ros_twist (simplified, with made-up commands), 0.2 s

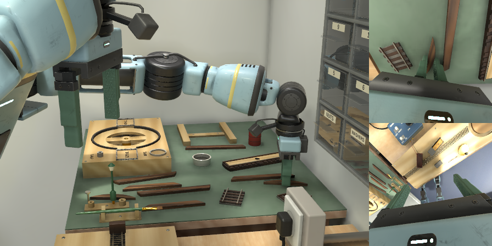R 422 -95 1119, 0 0 -100, 0 -100 0, 110. L 663 458 814, 0 0 -100, -13 99 0, 16. Base. Camera 693 -650 1316, -24 92 -31, 97 25 0

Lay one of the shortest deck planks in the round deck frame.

right_twist: {linear: {x: 0.000, y: 0.000, z: 0.000}, angular: {x: 0.00, y: 0.00, z: 0.00}}
right_gripper: {position: 0.110}
left_twist: {linear: {x: 0.000, y: 0.000, z: 0.030}, angular: {x: 0.00, y: 0.00, z: 0.00}}
left_gripper: {position: 0.011}
cmd_vel: {linear: {x: 0.000, y: 0.000}, angular: {z: 0.00}}
